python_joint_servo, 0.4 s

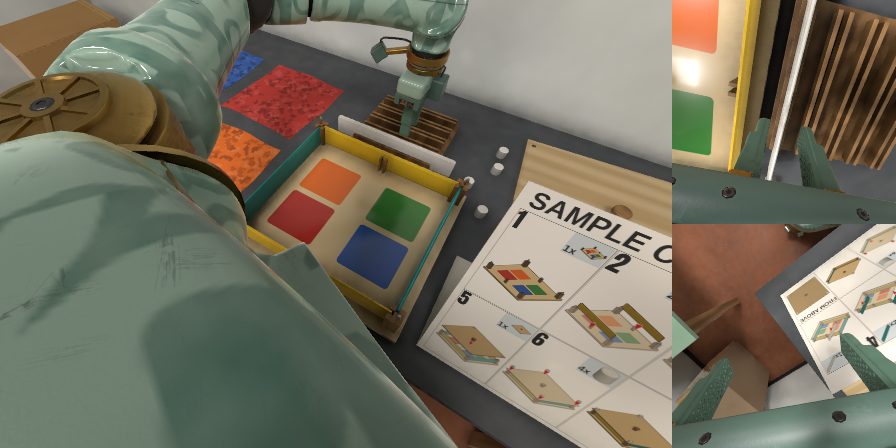R joints 139 58 -110 100 157 -126 85, 462 -334 336, 0 0 -100, 0 100 0, 110. L joints 99 57 -99 85 121 -97 -10, 539 378 107, 0 0 -100, 92 38 -1, 30. Torso joints 287. Base. Head 55 58. Camera 126 57 508, 30 44 -85, 82 -57 0
right.servo_j([2.427, 1.020, -1.912, 1.740, 2.740, -2.205, 1.476])
right.gripper.move(0.110)
left.servo_j([1.736, 0.986, -1.734, 1.475, 2.107, -1.691, -0.180])
left.gripper.move(0.030)
torso.move(0.287)
base.move(0.000, 0.000, 0.000)
head.move(0.961, 1.011)

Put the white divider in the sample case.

left.servo_j([1.709, 0.981, -1.732, 1.465, 2.084, -1.662, -0.196])
